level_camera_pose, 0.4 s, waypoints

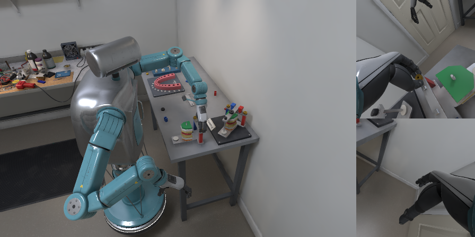R -50 851 514, -9 100 0, 99 9 5, 96, tips 15 -12 123, 21 106 124, 4 106 125. L 95 846 905, 0 100 0, -20 0 98, 14, tips 15 -32 124, 24 -60 125, 6 -60 125. Base. Camera 963, -2 65 76, 100 4 0
R488713379491600500599509505096t500500500i500500500m500500500 L524711476500600500480500598014t500500500i500500500m500500500 B500500500

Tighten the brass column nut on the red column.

L524711476500600500550500587000t499486496i499508498m500506498
